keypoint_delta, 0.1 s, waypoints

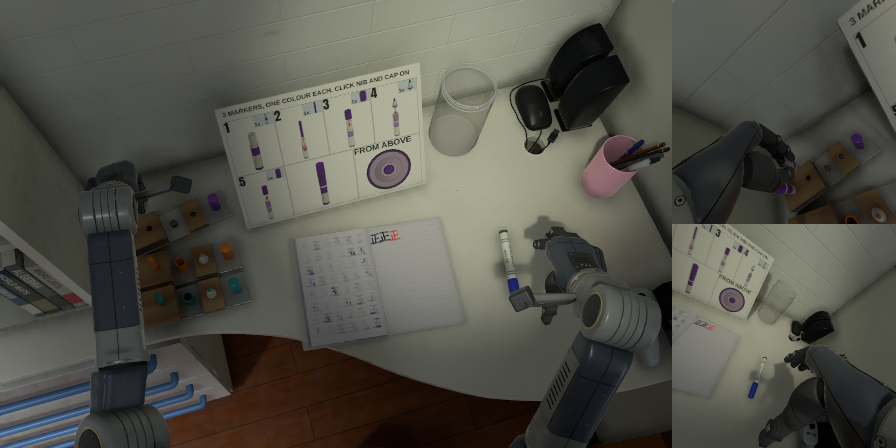R 328 926 300, 0 100 0, 7 0 100, 96, tips 15 -12 123, 21 106 124, 4 106 125, -13 107 122, -28 104 102. L -325 997 457, 0 100 0, 37 0 -93, 4, tips 15 -37 125, 24 -56 126, 7 -57 126, -10 -41 59, -21 -41 54. Base. Camera 1132, 1 92 39, 100 -1 0

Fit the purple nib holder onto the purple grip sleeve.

R500500500500500500500500500 L477500488500500507503499499t502492497i499506498m500503498r500500500l501501502 B500500500
